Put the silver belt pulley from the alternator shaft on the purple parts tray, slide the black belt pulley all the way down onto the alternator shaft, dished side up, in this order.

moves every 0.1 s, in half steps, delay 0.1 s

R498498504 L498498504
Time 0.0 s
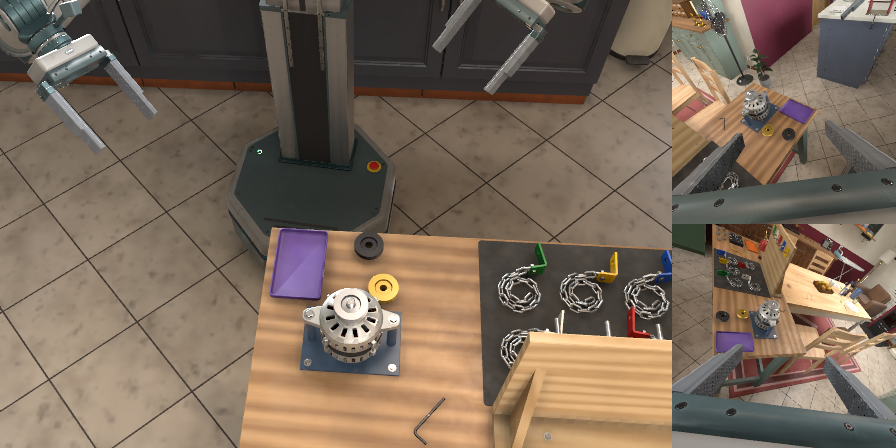C557 R402739452561557445456466417128e328760541 L550738485438563453440502580128e619758568

L492506494
L484520478500500500496
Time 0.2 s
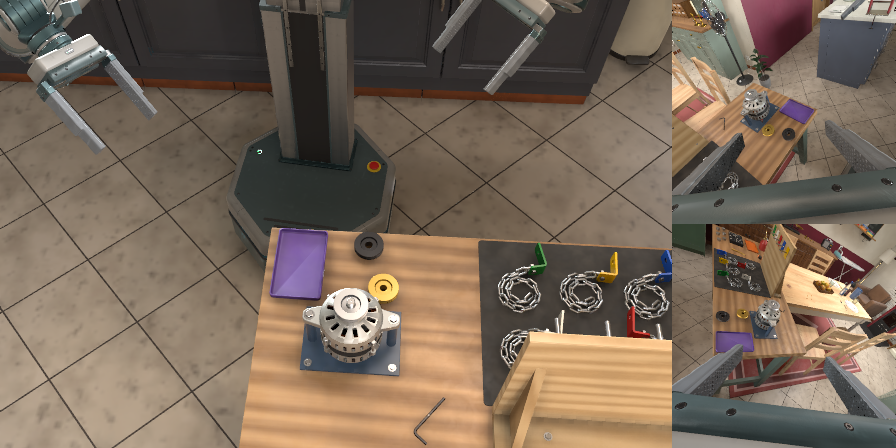C557 R402739452561557445456466417128e328760541 L550738485438563453440502580128e619758568

L470538454501498498500
L457556433
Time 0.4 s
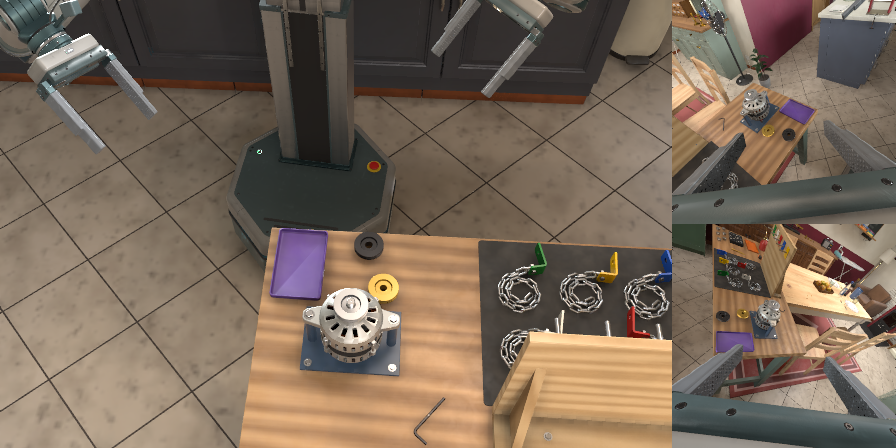C557 R402739452561557445456466417128e328760541 L549740483438563453440502580124e619758567

L446570418503496499500
L442578409503494497495
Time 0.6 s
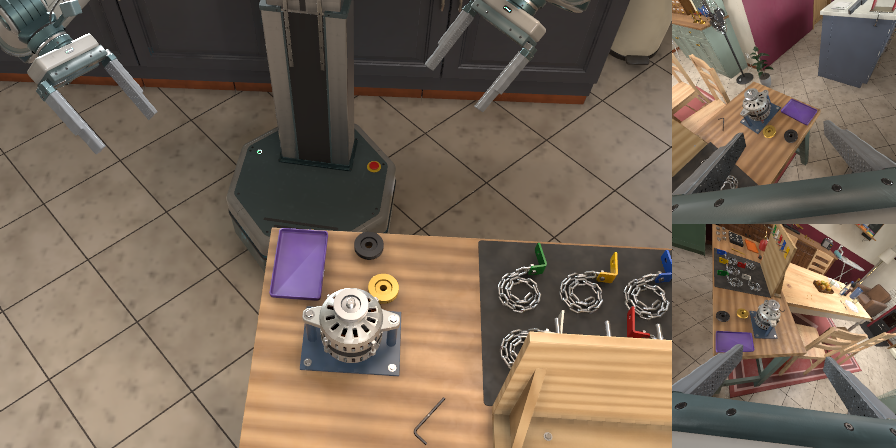C557 R402739452561557445456466417128e328760541 L545745477439564453440502580124e620757566

L442574409503492497500
L447566416503492497500
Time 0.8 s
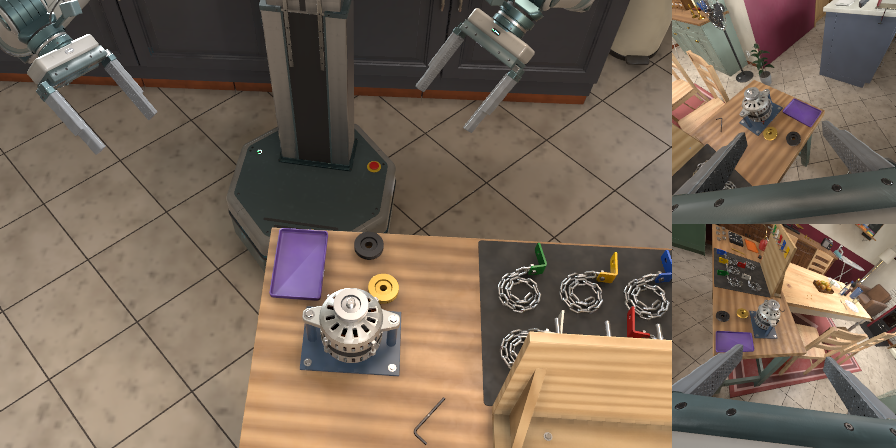C557 R402739452561557445456466417128e328760541 L541751470440565453439501579119e620753563

L450558424503492497500e521384446
L460548437503492497500e520372450
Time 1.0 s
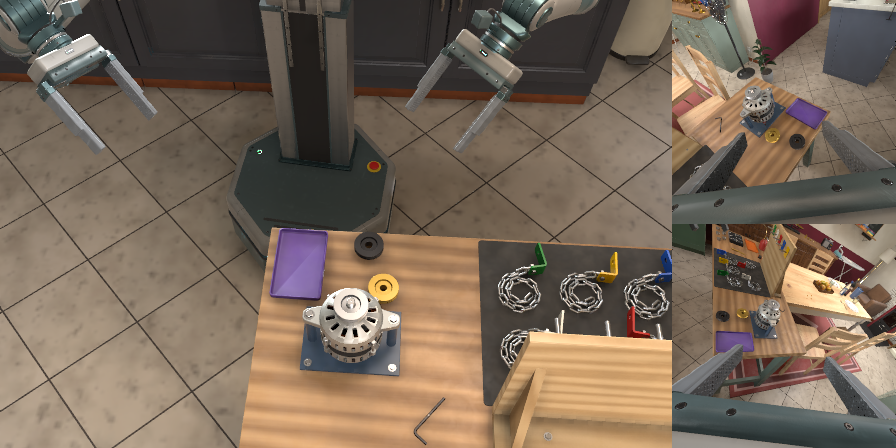C557 R402739452561557445456466417128e328760541 L536756463441566453437500578119e622747559

L471538450502492496500e511398455
L480530461501492498497e495466456
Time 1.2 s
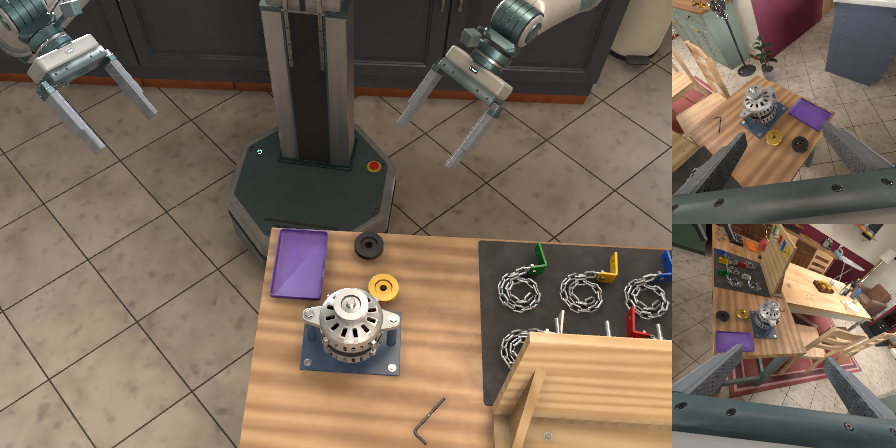C557 R402739452561557445456466417128e328760541 L532761457443567453436500577119e624737554

L481524463501494498500e480538452
L478522464503496499500e469576447
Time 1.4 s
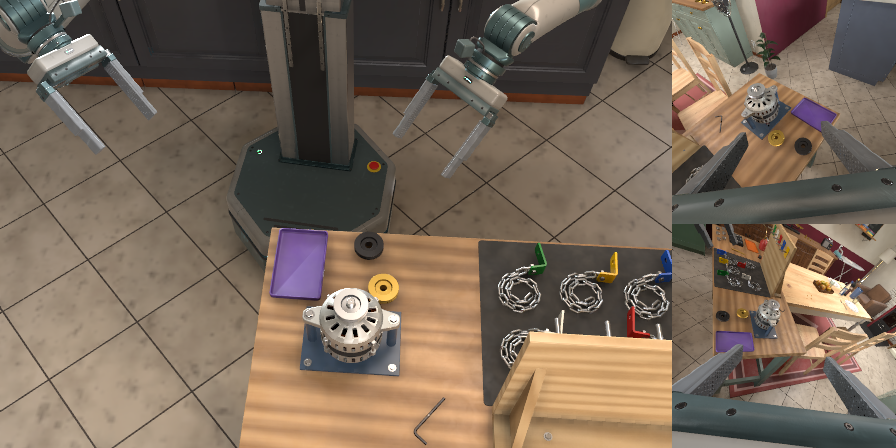C557 R401739452561557445456466417128e328760541 L531763454445568452434500575116e624731551

R499498502 L473526458503494497500
L463536440506490496500
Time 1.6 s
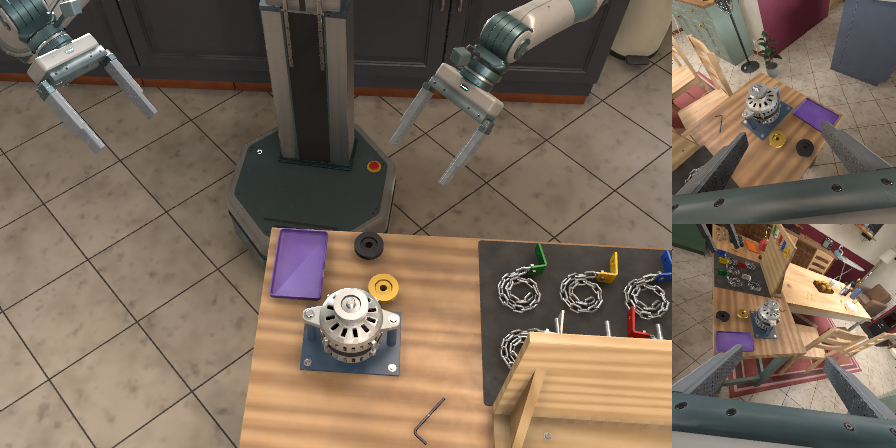C557 R402739452561557445456466417128e327760541 L530765451445568452434500575116e622736547

L451546422509484493495
L441550405512480492500
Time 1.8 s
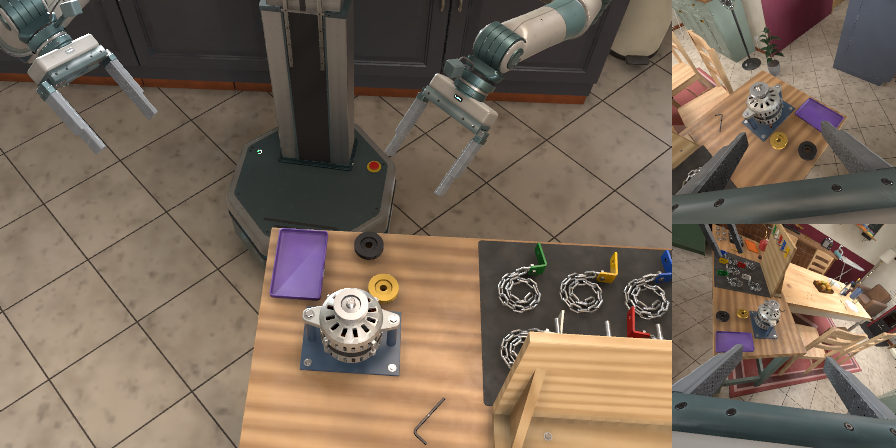C557 R402739452561557445456466417128e328760541 L527768447447570452432499573111e618743542

L435550395514478489500
L432548392516476488500
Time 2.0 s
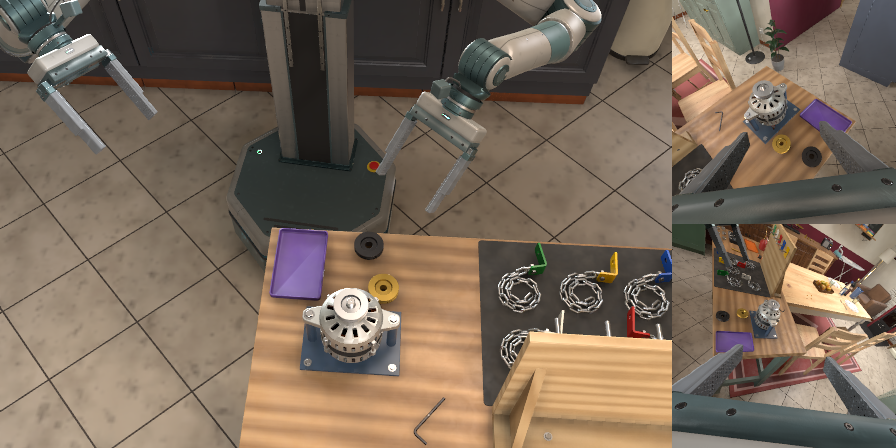C557 R402739452561557445456466417128e328760541 L522773439451573452428498569111e611752533

L432546390519472486495
L433540388519470486500
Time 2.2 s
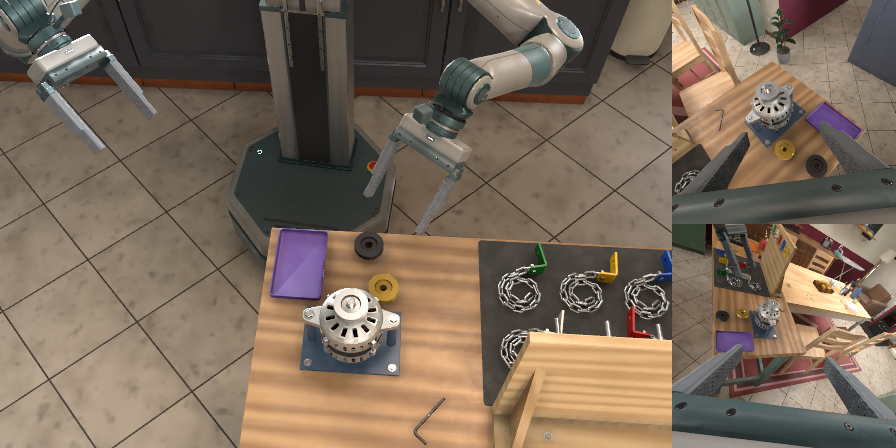C557 R401739452561557445456466417128e328760541 L517777430457577452424497565106e602758522

L433536388520470485497
L437530394520468485500
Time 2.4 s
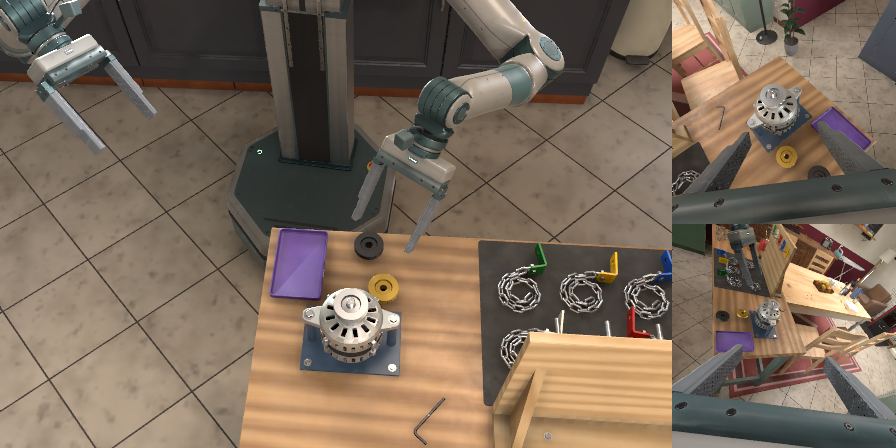C557 R401739452561557445456466417128e327760541 L511780421463581454419496558103e591761512

L442524403522466484500
L450520410522464484500
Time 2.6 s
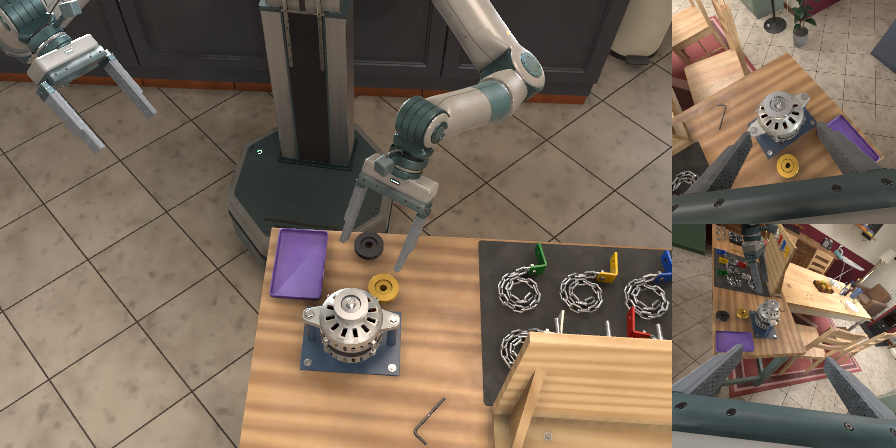C557 R401739452561557445456466417128e327760541 L506783412470585456414496551103e580761502

L455516419522464484497
L462512433517470486500
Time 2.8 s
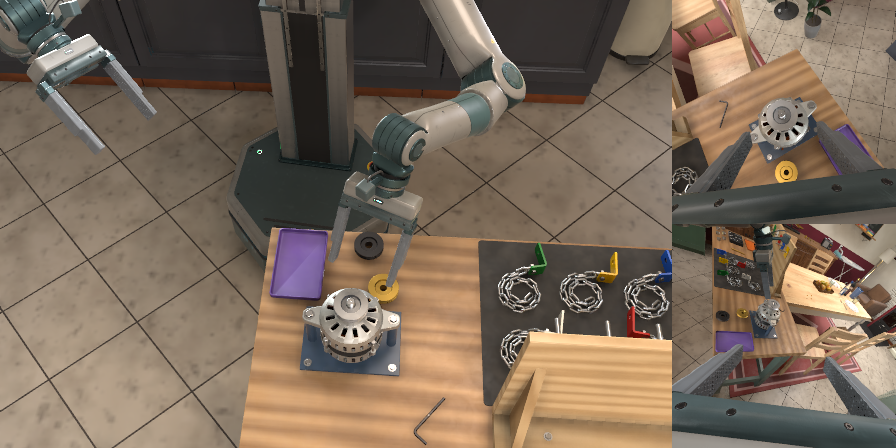C557 R401739452561557445456466417128e327760541 L502785404478589460409497542100e569759494

L471508450514478489500
L484504471508486492500
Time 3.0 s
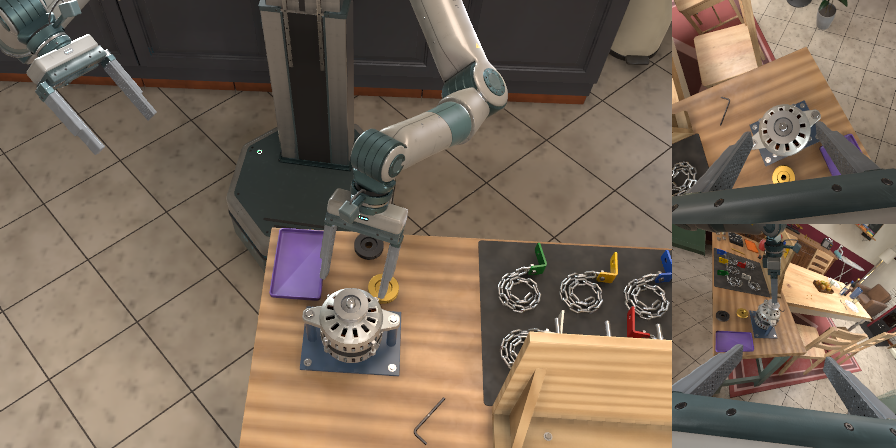C557 R401739452561557445456466417128e327760541 L498786399485592463406499535100e559756488

hold
hold
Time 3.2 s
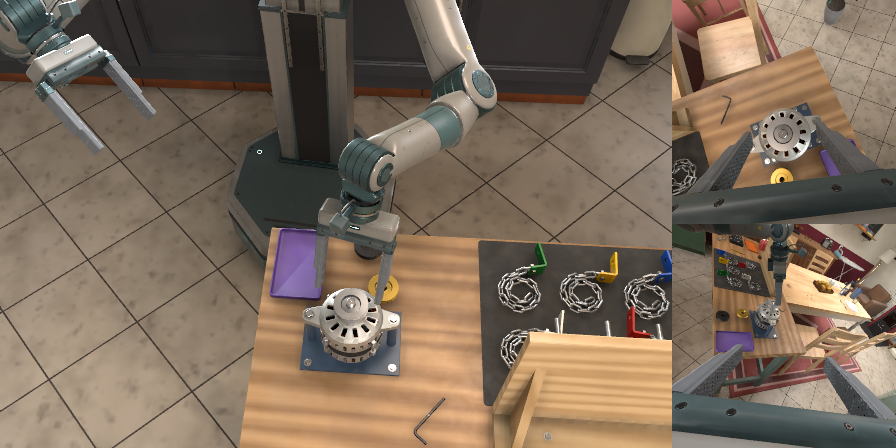C557 R401739452561557445456466417128e327760541 L497786396488593465405500531100e554753485

hold
hold
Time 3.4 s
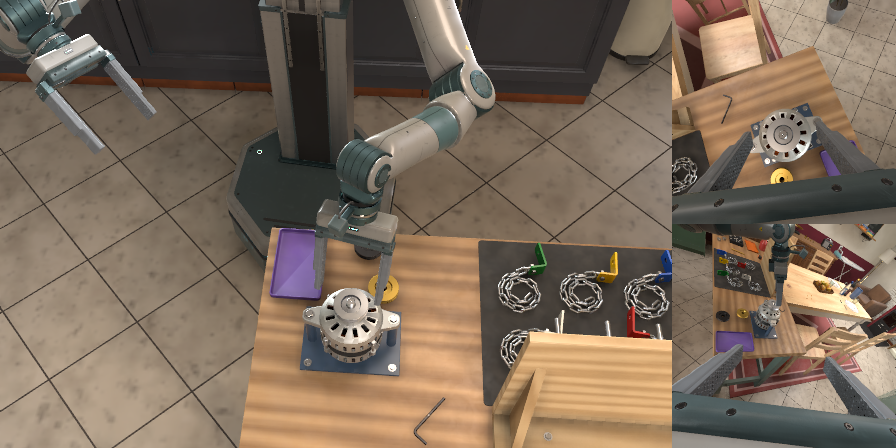C557 R401739452561557445456466417128e327760541 L497786396489593465405500530100e553753484

hold
hold
hold
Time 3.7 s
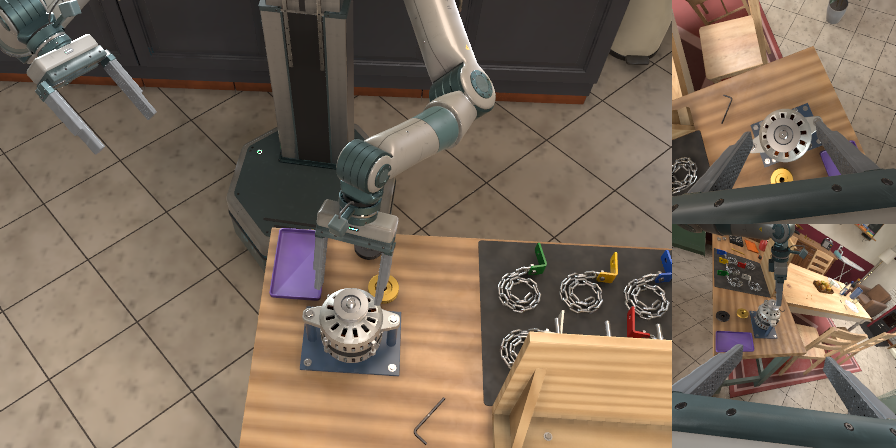C557 R401739452561557445456466417128e327760541 L497786396489593465405500530100e553753484

L501496503
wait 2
L504514502499500502496
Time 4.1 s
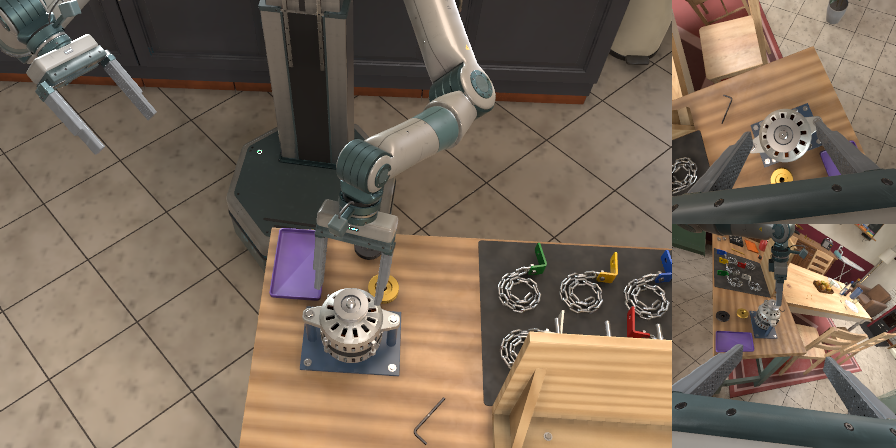C557 R401739452561557445456466417128e327760541 L497786396489593465405500530100e553753484

L504534502500500500491
L506554501
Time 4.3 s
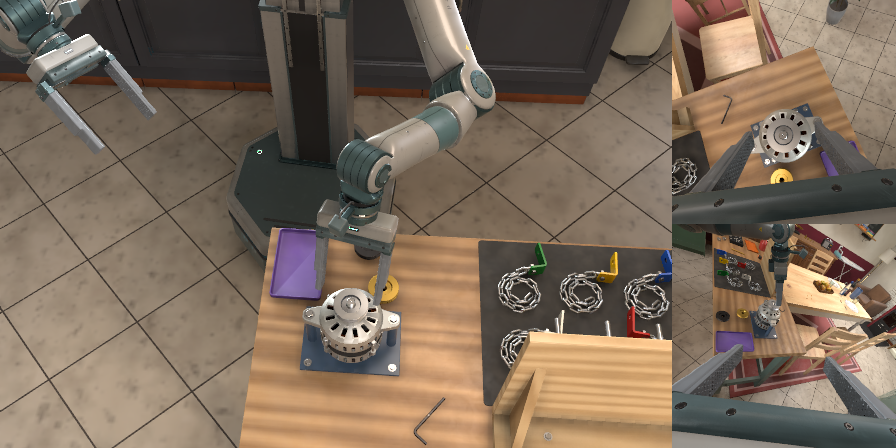C557 R401739452561557445456466417128e327760541 L497787396489593464405500530091e553753484

L504562500500500500497
L504558500
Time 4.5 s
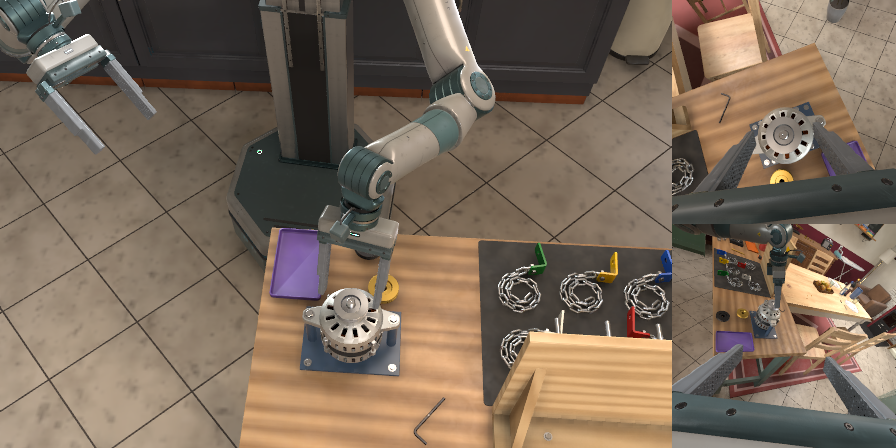C557 R401739452561557445456466417128e327760541 L497791396489593465405500530088e553755485

L504550500
L504530502
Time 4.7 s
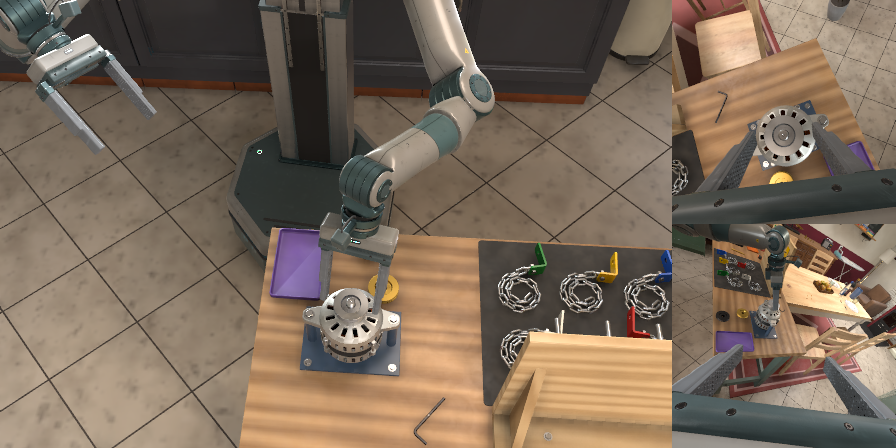C557 R401739452561557445456466417128e327760541 L498797396489593465405500530088e553757486

hold
L501504503
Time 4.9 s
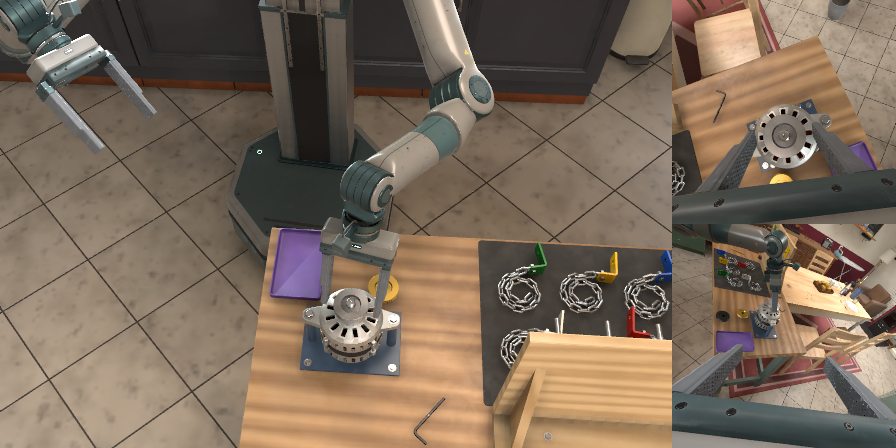C557 R401739452561557445456466417128e327760541 L498799395489593465405500530088e553758487

hold
hold
L501498503498500499460
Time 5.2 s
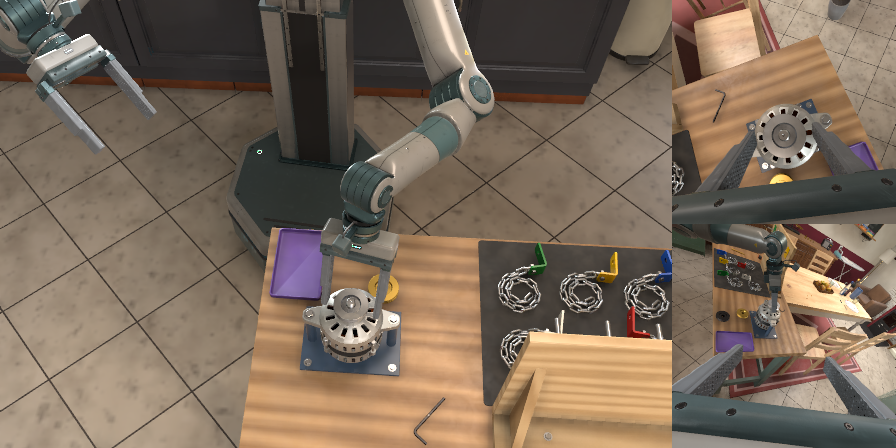C557 R401739452561557445456466417128e327760541 L498800395489593465405500530088e553759487

L501498503498500499460
L501498503500500500460
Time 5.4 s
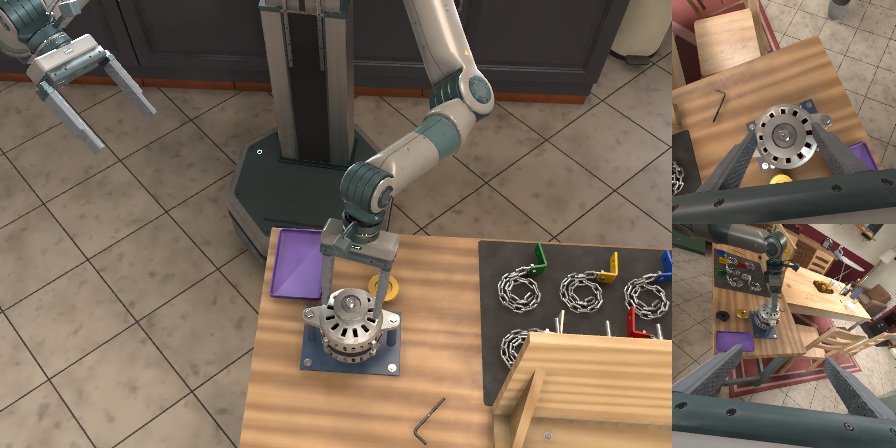C557 R401739452561557445456466417128e327760541 L498800395489593465405500530073e553759487

L501498503500500500490
L501496503500500500490
